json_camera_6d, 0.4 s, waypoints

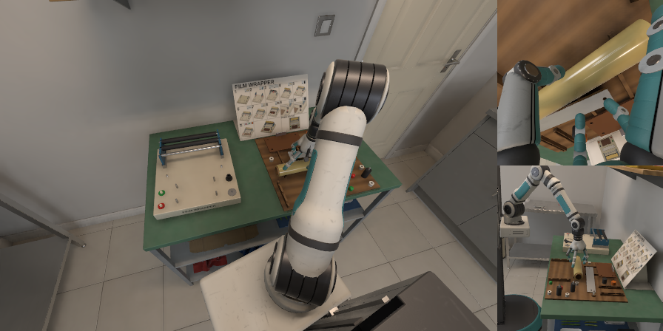R 259 -32 966, -2 57 82, -25 -80 54, 78, tips 0 -47 147, 113 -37 129, 28 38 147, -28 38 147, -113 -37 129. Base. Camera 819, 0 -64 -77
{"arm": {"position": [0.259, -0.032, 0.966], "rotation": [-0.967, 0.194, -0.162, -0.252, -0.800, 0.544], "gripper": 0.078, "thumb": [0.000, -0.047, 0.147], "index": [0.113, -0.037, 0.129], "middle": [0.028, 0.038, 0.147], "ring": [-0.028, 0.038, 0.147], "little": [-0.113, -0.037, 0.129]}, "base": [0.000, 0.000, 0.000]}

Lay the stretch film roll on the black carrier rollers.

{"arm": {"position": [0.257, -0.004, 1.007], "rotation": [-0.967, 0.193, -0.164, -0.252, -0.798, 0.547], "gripper": 0.078, "thumb": [0.000, -0.046, 0.147], "index": [0.113, -0.036, 0.129], "middle": [0.027, 0.038, 0.147], "ring": [-0.027, 0.038, 0.147], "little": [-0.112, -0.037, 0.130]}, "base": [0.000, 0.000, 0.000]}
